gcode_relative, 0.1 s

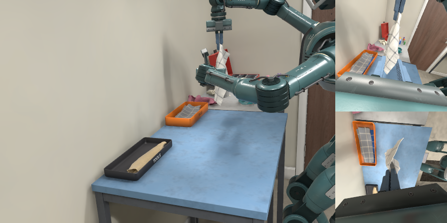R 506 -58 358, -1 -1 -100, -96 -30 1, 2. L 486 105 261, 10 -98 -19, -99 -10 -2, 30. Base. Camera 124 1398 499, 40 -87 -28, -92 -40 -7

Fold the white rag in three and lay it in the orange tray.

T1 G91 G1 X-0.5 Y-0.2 Z0.2 A0.1 B0.2 C4.2 S0.2
T2 G91 G1 X0.8 Y0.8 Z2.0 A0.7 B0.0 C-0.4 S30.1
